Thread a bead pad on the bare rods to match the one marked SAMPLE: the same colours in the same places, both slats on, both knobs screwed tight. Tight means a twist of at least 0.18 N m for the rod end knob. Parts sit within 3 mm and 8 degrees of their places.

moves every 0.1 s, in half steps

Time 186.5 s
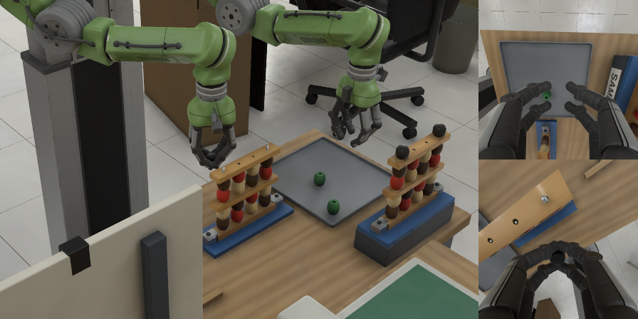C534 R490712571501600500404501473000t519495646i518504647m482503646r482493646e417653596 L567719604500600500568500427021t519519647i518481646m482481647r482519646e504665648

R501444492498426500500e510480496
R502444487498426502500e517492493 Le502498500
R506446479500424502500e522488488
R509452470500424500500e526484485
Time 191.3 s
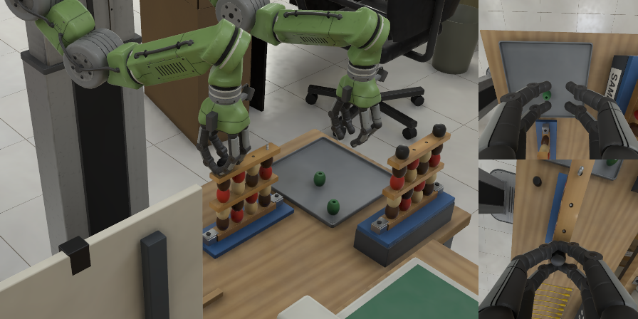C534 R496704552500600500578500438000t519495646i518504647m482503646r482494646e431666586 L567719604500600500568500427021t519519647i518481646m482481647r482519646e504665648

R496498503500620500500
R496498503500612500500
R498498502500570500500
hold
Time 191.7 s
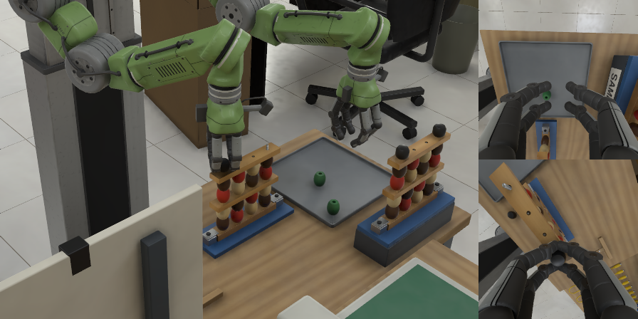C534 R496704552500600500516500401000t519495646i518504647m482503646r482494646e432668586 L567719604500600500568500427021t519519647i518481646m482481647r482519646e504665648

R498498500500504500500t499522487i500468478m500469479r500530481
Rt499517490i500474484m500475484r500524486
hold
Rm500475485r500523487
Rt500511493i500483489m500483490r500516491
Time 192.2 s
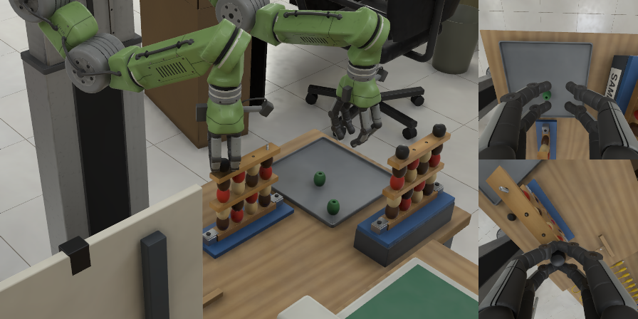C534 R496704552500600500514500401000t519494646i518504647m482504646r482494646e432668585 L567719604500600500568500427021t519519647i518481646m482481647r482519646e504665648

R498498502500498498500t500499498i500499497m500500497r500501498
R498496502500494498500t500490500i500511500m500512500r500491500
R498496502500486500500t500490501i500512501m500512501r500490501
R498498500500458500500i500511501
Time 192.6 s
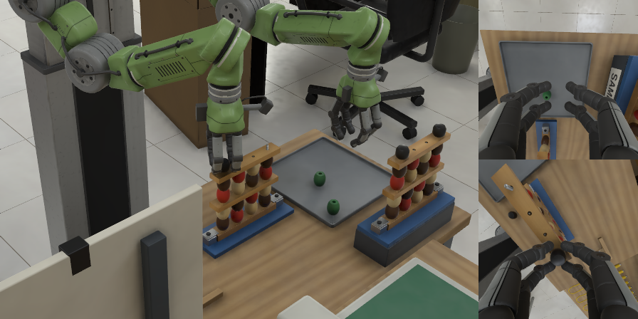C534 R497704552500600500523500403013t519485646i518514646m482514646r482486646e432668586 L567719604500600500568500427021t519519647i518481646m482481647r482519646e504665648

R496500501500426500500m500505501r500495501
R496500501500402500500i500502500
R498498500500388500500m500501500r500499500e496480501 Le502502498
R498498500500382500500
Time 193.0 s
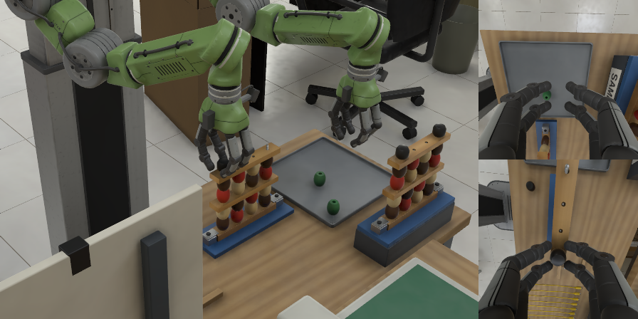C534 R496704552500600500583500444018t519483647i518517646m482517647r482483646e431666586 L567719604500600500568500427021t519519647i518481646m482481647r482519646e504665648

R498498500500380500500
R496500501498380500500
R496500501498380500500
R498498502500380500500
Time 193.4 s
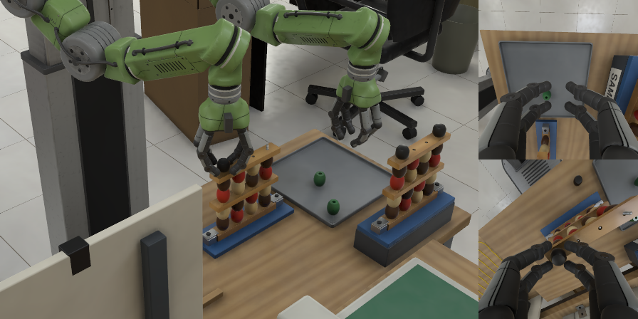C534 R496704552500600500595500530018t519483647i518517646m482517647r482483646e430663586 L567719604500600500568500427021t519519647i518481646m482481647r482519646e504665648

R498498500500380500500
R498498500500382500500
R498498500500380500500
R498500500500380500500
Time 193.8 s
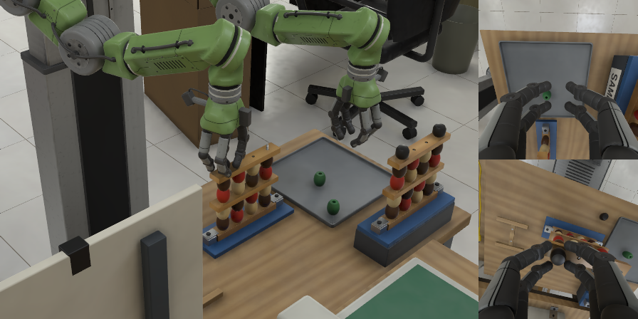C534 R496704552500600500537500593018t519483647i518517646m482517647r482483646e430659587 L567719604500600500568500427021t519519647i518481646m482481647r482519646e504665648

R498500500500380500500
R496498503500380500500
R496498503500380498500
R498498500498380498500
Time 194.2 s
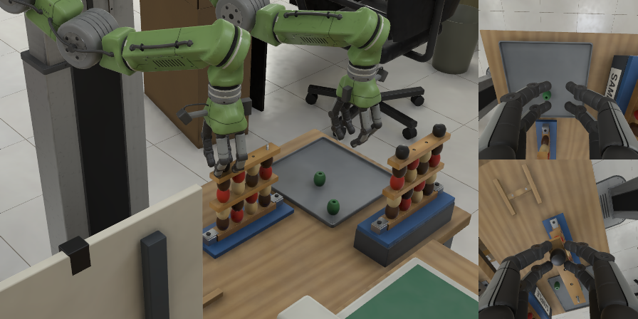C534 R496704552500600500451500587018t519483647i518517646m482517647r482483646e429656587 L567719604500600500568500427021t519519647i518481646m482481647r482519646e504665648

R498498500498380500500
R498498500500380500500
R498500500500378500500
R498498500500380500500
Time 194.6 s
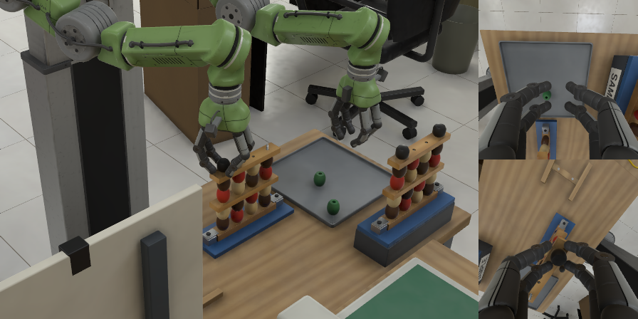C534 R496704552500600500401500516018t519483647i518517646m482517647r482483646e429652587 L567719604500600500568500427021t519519647i518481646m482481647r482519646e504665648

R496498503500380500500
R498498500500380498500
R498498500500380498500
R498498500500382500500
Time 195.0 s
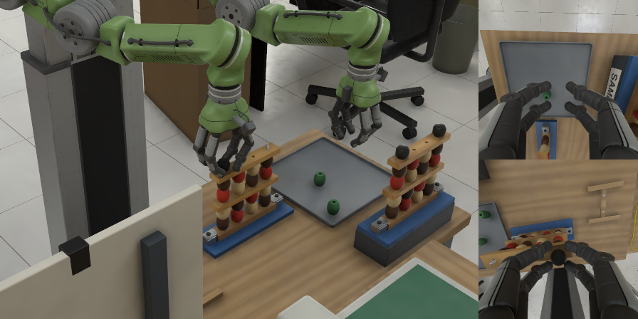C534 R496704552500600500426500433018t519483647i518517646m482517647r482483646e428649588 L567719604500600500568500427021t519519647i518481646m482481647r482519646e504665648

R498498500498380500500
R498500500500380500500
R496500501500388500500
R496498501500430498500
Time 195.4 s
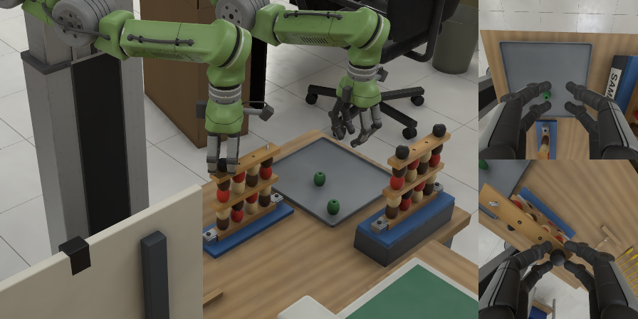C534 R496704552500600500499500400018t519483647i518517646m482517647r482483646e428645588 L567719604500600500568500427021t519519647i518481646m482481647r482519646e504665648

R498498502500474498500
R498498500500496500500
hold
hold
Rt500503500i500498500m500497500r500502500
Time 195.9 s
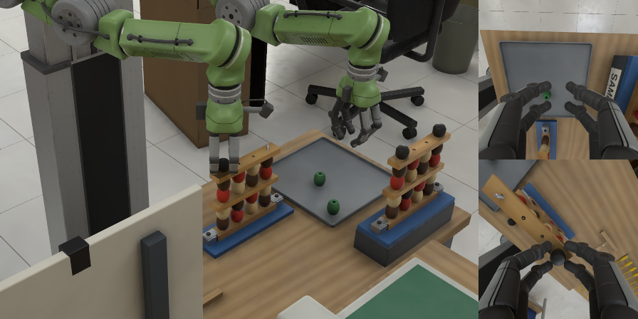C534 R496704552500600500504500400018t519483647i518517646m482517647r482483646e428645588 L567719604500600500568500427021t519519647i518481646m482481647r482519646e504665648

Rt500505500i500496500m500495500r500505500
Rt500505500i500496500m500495500
Rt500505500i500496500m500495500r500505500
Rt500505500i500496500m500495500r500505500
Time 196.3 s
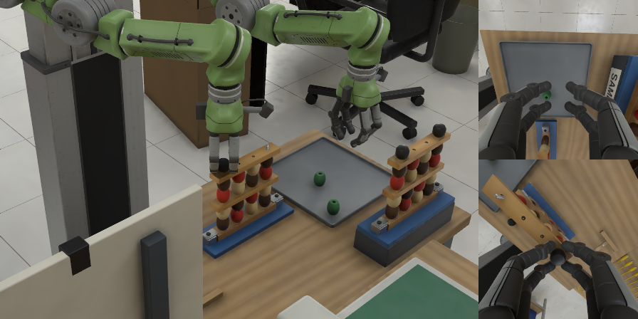C534 R496704552500600500503500400006t519490647i518512646m482511647r482488646e428645588 L567719604500600500568500427021t519519647i518481646m482481647r482519646e504665648

Rt500505500i500496500m500495500r500505500
R498500500500502500500t500505500i500495500m500494500r500505500
R498500500500506500500i500495500r500505500
R498498500500514500500i500495500
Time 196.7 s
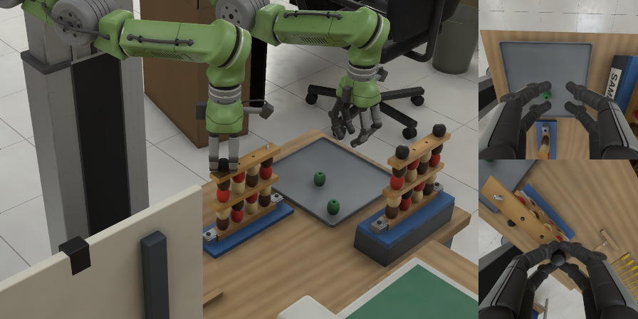C534 R496704552500600500500500400000t519494647i518508647m482507648r482493647e428645588 L567719604500600500568500427021t519519647i518481646m482481647r482519646e504665648

R498498500500542500500t499505498i500494498m500492497r500507497
R498498500500572500500t499512494i500485492m500482491r500516492
R498500500500598500500t500514493i500482490m500480489r500519490
R498498500500612498500t500517491i500478488m500476486r500523487
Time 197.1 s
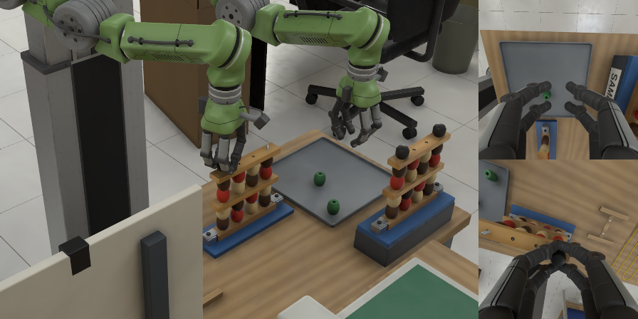C534 R496704552500600500445500416000t519495647i518506646m482504646r482496646e428647588 L567719604500600500568500427021t519519647i518481646m482481647r482519646e504665648

R498498502500618498500t500519490i500475486m500475485r500524486
R498498500500620500500t500521488i500472483m500471482r500527483
R498498500500620500500t500523486i500469480m500468479r500530480
R498498500500622500500t500524485i500467478m500467477r500531478
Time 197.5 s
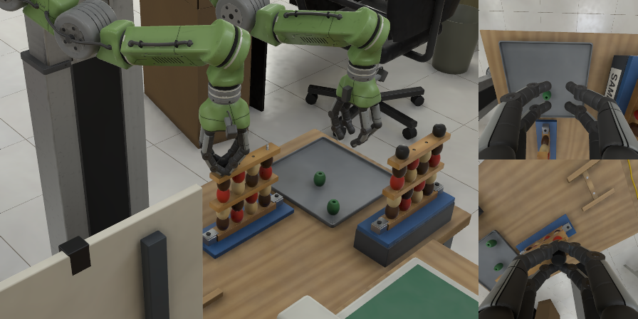C534 R496704552500600500401500490000t519496646i518506646m482504646r482496646e428651588 L567719604500600500568500427021t519519647i518481646m482481647r482519646e504665648

R498498500500620500500
R498498500500620500500m500466476r500532478
R498498500500620500500
R498498500500620500500e506512497
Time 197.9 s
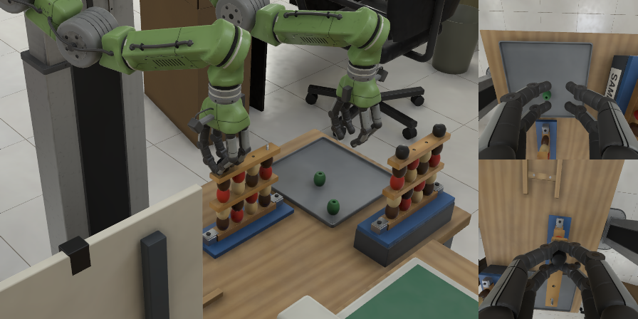C534 R496704552500600500430500571000t519496646i518506646m482505647r482496646e429655587 L567719604500600500568500427021t519519647i518481646m482481647r482519646e504665648

R498498500500620500500
R498498500500620500500
R498498500502622500500
R498498502502620500500
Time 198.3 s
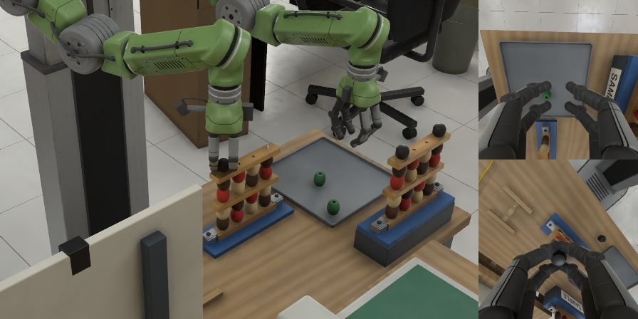C534 R496704552500600500512500599000t519496646i518506646m482505647r482496646e430659587 L567719604500600500568500427021t519519647i518481646m482481647r482519646e504665648

R498498500500620500500
R498498500500620500500
R498498502500620500500
R498498502500622500500
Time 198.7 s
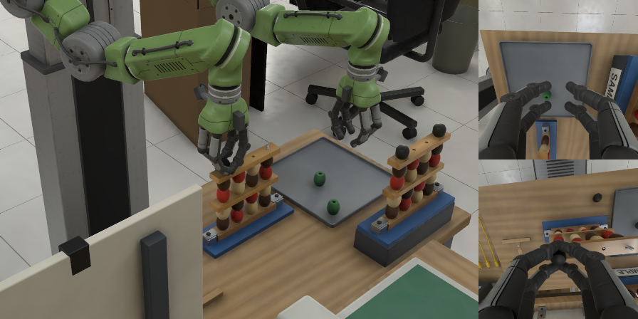C534 R496704552500600500585500553000t519496646i518506646m482504646r482497645e430662586 L567719604500600500568500427021t519519647i518481646m482481647r482519646e504665648

R498498500500622500500
R498498500500620500500i500468479m500467477r500530479
R498498500500618500500r500531479
R498498500500620500500e504502497 Le502502498
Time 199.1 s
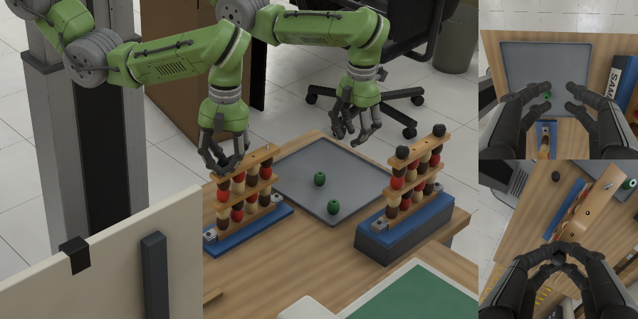C534 R496704552500600500595500468000t519496646i518506646m482505647r482496645e431666586 L567719604500600500568500427021t519519647i518481646m482481647r482519646e504665648

R498498500500620498500m500466476r500531479
R498498500500620498500
R498498500500622500500
R498498500502612500500
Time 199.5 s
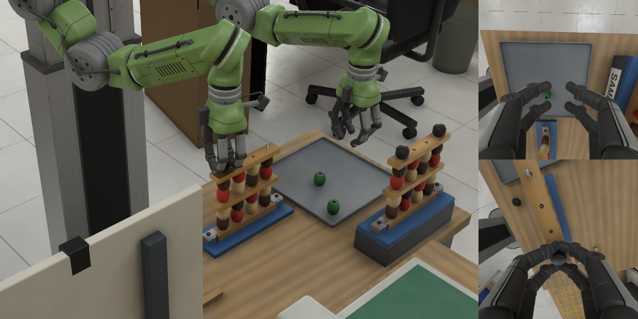C534 R496704552500600500534500406000t519496646i518506646m482505647r482497645e432667586 L567719604500600500568500427021t519519647i518481646m482481647r482519646e504666648

R498496500500570500500
R498496500500526500500i500468478
hold
hold
Ri500468479
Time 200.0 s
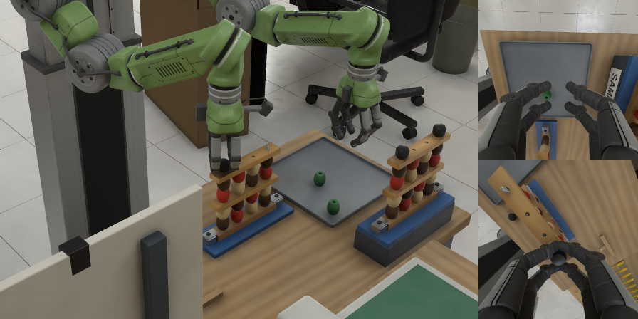C534 R496704552500600500514500401000t519496646i518506646m482505647r482498645e432668585 L567719604500600500568500427021t519519647i518481646m482481647r482519646e504666648

Rt499516490i500477486m500475484r500520487
R498498500500498498500t500500497i500496496m500495494r500501497
R498498500500494498500t500488500i500509500m500511499r500487502
R498496500500486500500t500488501i500511501m500512500r500486503
R498496500500458500500i500511502m500513502r500486503
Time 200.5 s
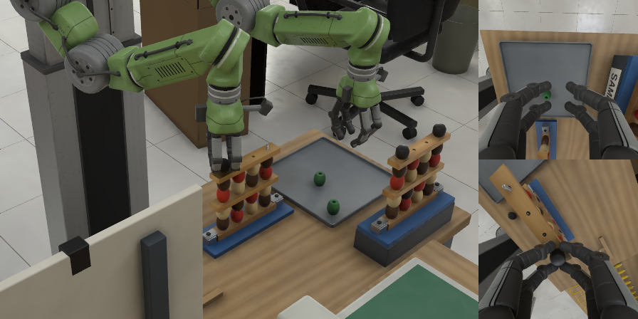C534 R496704552501600500519500402009t519486646i518512645m482512645r482490645e432668585 L567719604500600500568500427021t519519647i518481646m482481647r482519646e504666648

R498500502500428500500m500506501r500490501
R498500502498402500500r500497500
R498500500498386500500e496480503 Le502502498
R498498500500382500500i500500501
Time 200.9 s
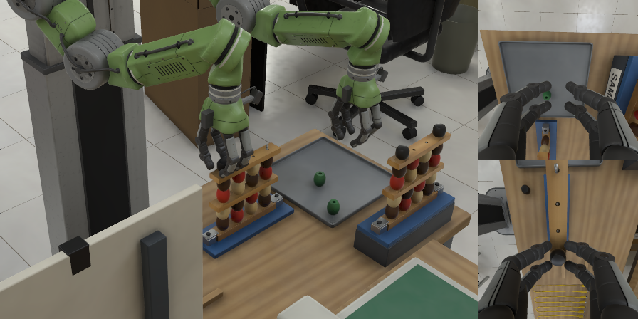C534 R497704552500600500576500436018t519483647i518517646m482517646r482482647e431666586 L567719604500600500568500427021t519519647i518481646m482481647r482519646e504666648

R496498501500382500500i500499500r500501500
R496500501500380500500i500499500
R498498500500380500500
R498498500500380500500
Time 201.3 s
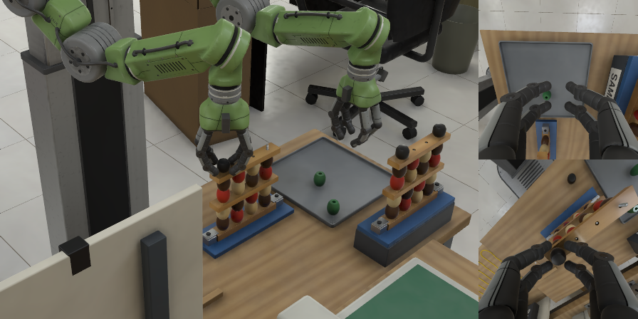C534 R496704552500600500598500518018t519483647i518517647m482517646r482483646e431662586 L567719604500600500568500427021t519519647i518481646m482481647r482519646e504666648

R498498500500380500500
R498500502500380500500
R496500501498380500500
R496498501498380500500
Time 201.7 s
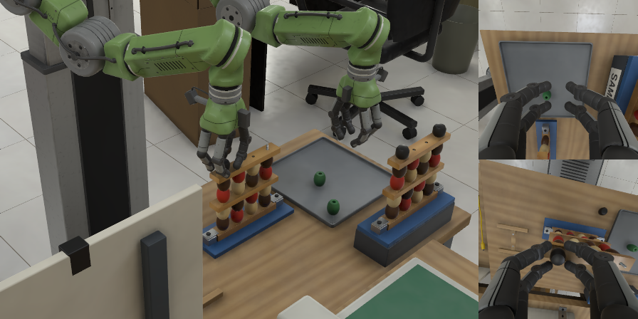C534 R496704552500600500547500588018t519483647i518517647m482517646r482483646e430659587 L567719604500600500568500427021t519519647i518481646m482481647r482519646e504666648

R498498500500380500500
R498498502500380500500
R496500501500380500500
R498498500500380500500
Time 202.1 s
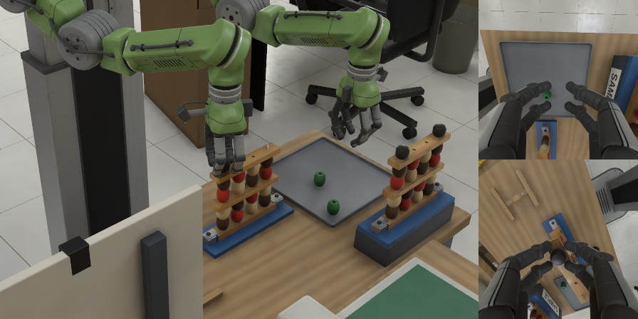C534 R496704552500600500461500592018t519483647i518517647m482517646r482483646e429656587 L567719604500600500568500427021t519519647i518481646m482481647r482519646e504666648

R498498500500380500500
R498498502500380498500
R498498500500380498500
R496500501500380500500
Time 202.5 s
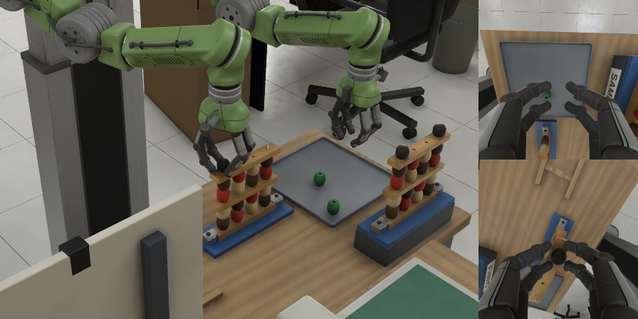C534 R496704552500600500404500527018t519483647i518517647m482517646r482483646e429653587 L567719604500600500568500427021t519519647i518481646m482481647r482519646e504666648

R498498500498380500500
R498498502500380500500
R498498500500380500500
R498498500500380498500
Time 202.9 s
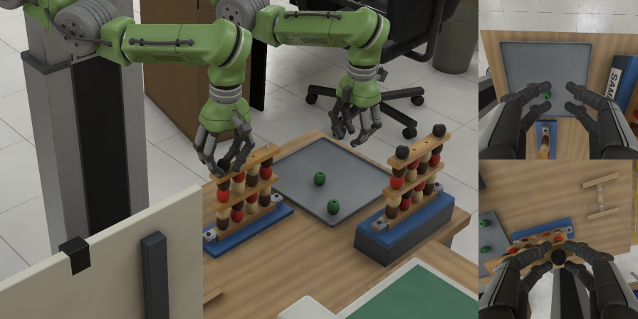C534 R497704552500600500419500442018t519483647i518517647m482517646r482483646e428649587 L567719604500600500568500427021t519519647i518481646m482481647r482519646e504666648

R496500501500380498500
R496500501500380500500
R498498500500388500500
R498498500500430500500e500478500 Le502502498
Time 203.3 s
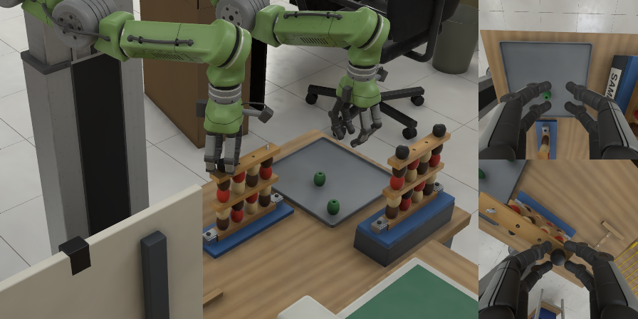C534 R496704552500600500492500400018t519483647i518517647m482517646r482483646e428645588 L567719604500600500568500427021t519519647i518481646m482481647r482519646e504666648

R498498500500474500500
R498498500
hold
Rt500504500i500497500m500498500r500503500
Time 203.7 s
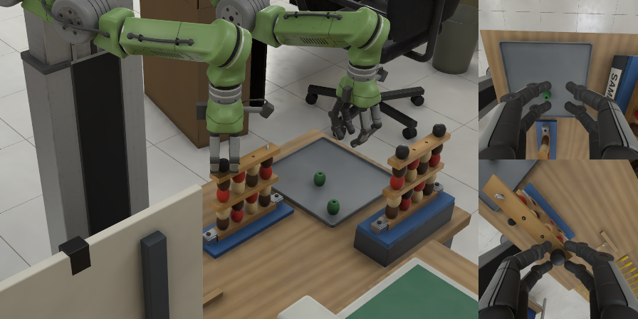C534 R496704552500600500504500400018t519483647i518517647m482517646r482483646e428643588 L567719604500600500568500427021t519519647i518481646m482481647r482519646e504666648

Rt500506500i500495500m500496500r500505500
Rt500506500i500495500m500496500
Rt500506500i500494500m500495500r500505500
Rt500506500i500494500m500495500r500505500
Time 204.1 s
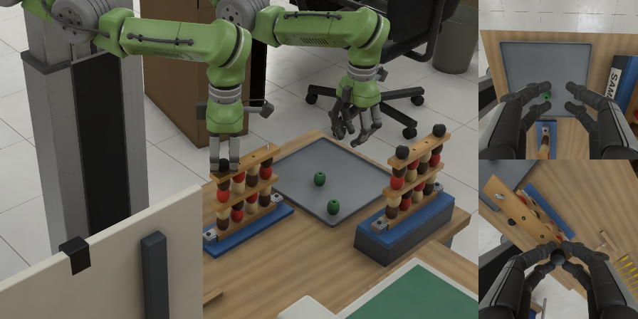C534 R496704552500600500504500400003t519491647i518510647m482512646r482488647e428643588 L567719604500600500568500427021t519519647i518481646m482481647r482519646e504666648

R496500503500502500500t500506500i500494500m500495500r500505500
Ri500495500m500495500r500505500
R498498500500506500500m500495500r500505500
R498498500500514500500i500496499m500495500
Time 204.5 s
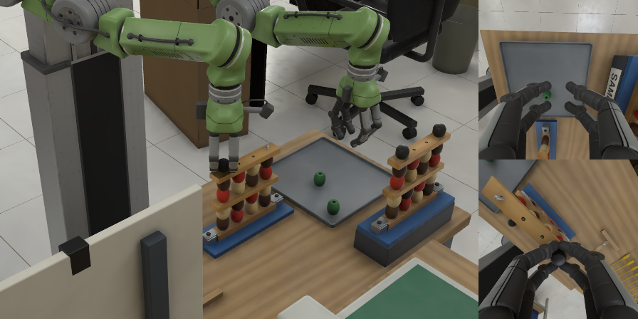C534 R496704552500600500500500400000t519494648i518507648m482508647r482493647e428644588 L567719604500600500568500427021t519519647i518481646m482481647r482519646e504666648

R498500500500542498500t500511495i500485493m500488494r500512494
R498500500500572498500t500513494i500482491m500485492r500516492
R498498500500598500500t500511494i500484492m500487493r500513493
R498498500500612500500t500514492i500479489m500483491r500517491
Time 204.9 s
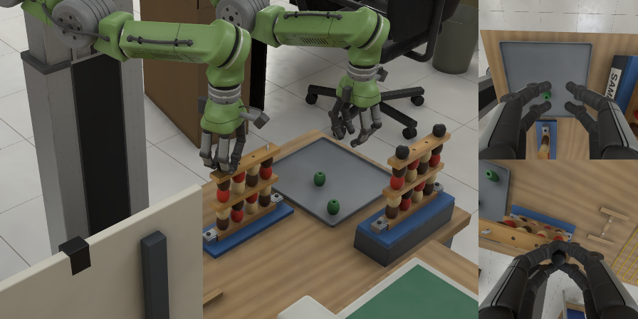C534 R496704552500600500445500416000t519495647i518506647m482506646r482495646e428646588 L567719604500600500568500427021t519519647i518481646m482481647r482519646e504666648

R498498500500620500500t500517491i500475486m500479488r500521488
R498498500500620500500t500521487i500469480m500472482r500528482
R498498500500620500500t499523486i500466478m500469480r500530480
R498498500500620500500t499526484i500464474m500467477r500533477
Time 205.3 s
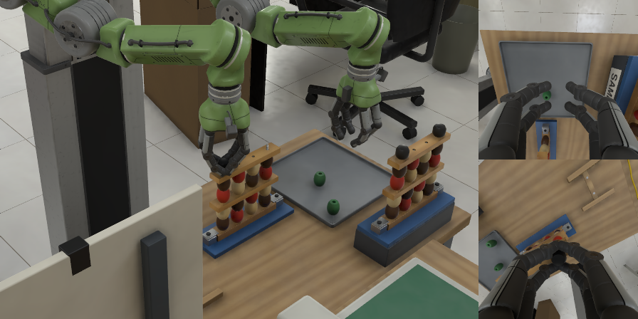C534 R496704552500600500401500490000t519496646i518505647m482506646r482496646e428650588 L567719604500600500568500427021t519519647i518481646m482481647r482519646e504666648

R498498500500620500500
R498498500500620500500t500525484
R498498500500620500500
R498496500500622500500
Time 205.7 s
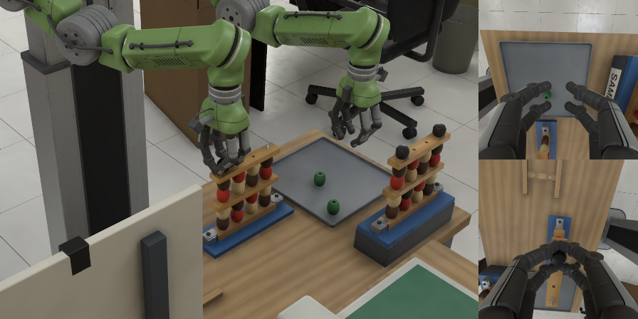C534 R496704552500600500430500571000t519496646i518505647m482506646r482496645e429654587 L567719604500600500568500427021t519519647i518481646m482481647r482519646e504666648

R498496500500620500500
R498498500500620500500
R498498500500620500500
R498496502500620500500
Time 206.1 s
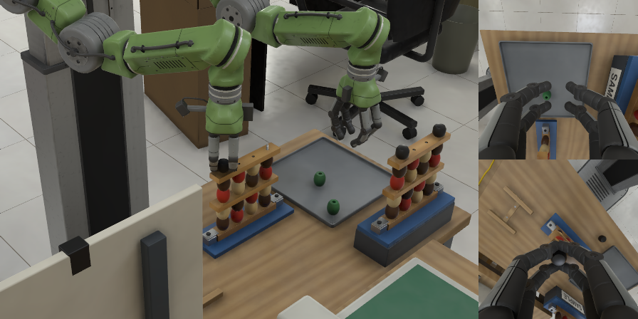C534 R496704552500600500512500599000t519496646i518505647m482506646r482496645e429658587 L567719604500600500568500427021t519519647i518481646m482481647r482519646e504666648

R498498502500620498500
R498498500502620498500
R498496500502620500500
R498498500500620500500
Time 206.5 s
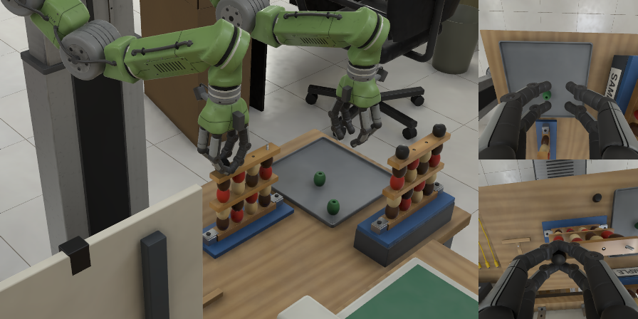C534 R496704552500600500585500553000t519496646i518505647m482506646r482496645e430662586 L567719604500600500568500427021t519519647i518481646m482481647r482519646e504666648

R498498500500622500500
R498496500500620500500i500464475
R498496500500620500500
R498498500500620500500
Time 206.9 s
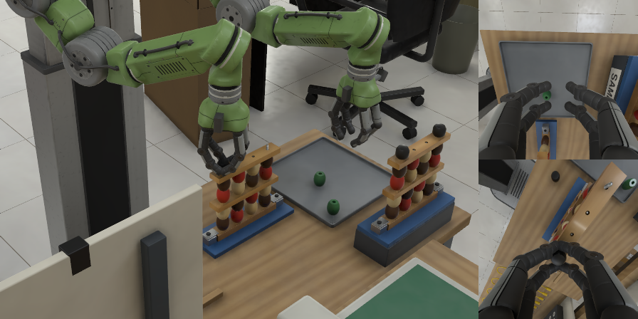C534 R496704552500600500594500467000t519496646i518505647m482506646r482496645e431665586 L567719604500600500568500427021t519519647i518481646m482481647r482519646e504666648

R498498500500620498500
R498496500500620498500
R498496500500620500500
R498498500502612500500
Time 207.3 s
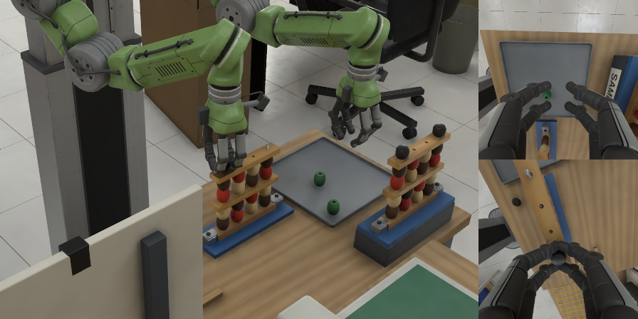C534 R496704552500600500534500406000t519496646i518505647m482506646r482496646e432668586 L567719604500600500568500427021t519519647i518481646m482481647r482519646e504666648

R498498500500570500500
R498496500500526500500
hold
Rt500523486i500467478m500470481r500529481
Rt500518490i500473484m500476486r500523486
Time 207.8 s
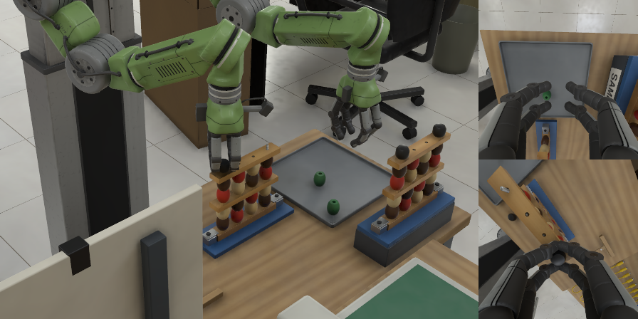C534 R496704552500600500514500401000t519496647i518505647m482506646r482496646e432669585 L567719604500600500568500427021t519519647i518481646m482481647r482519646e504666648

hold
Rt499516491i500476486m500479488r500520488
Rt499505496i500489494m500491495r500508495
R498498500500496500500t499492500i500506499m500506500r500493500
R498498502500492500500t500488500i500512500m500511501r500488501
R498498502500474500500
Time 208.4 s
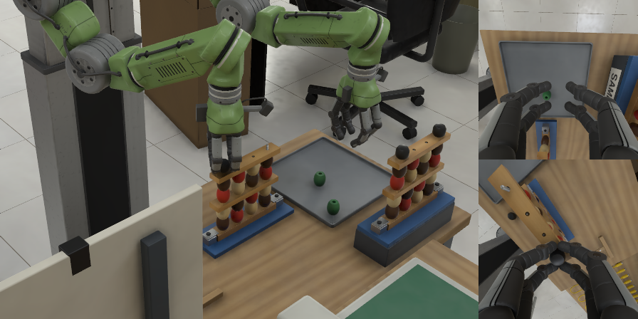C534 R496704551500600500517500401005t518488646i518509646m482510646r482491645e432668585 L567719604500600500568500427021t519519647i518481646m482481647r482519646e504666648

R496498503500442500500r500490501
R496500503500414500500r500496500
R498498500500394500500r500499500
R498498500500384500500
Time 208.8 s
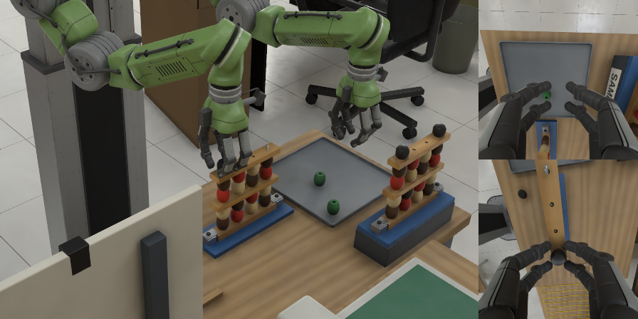C534 R496704552500600500569500427018t519483647i518517647m482517647r482482646e432667586 L567719604500600500568500427021t519519647i518481646m482481647r482519646e504666648

R498498500500380500500
R496500501500380500500
R498500500500380498500
R498498500500380498500
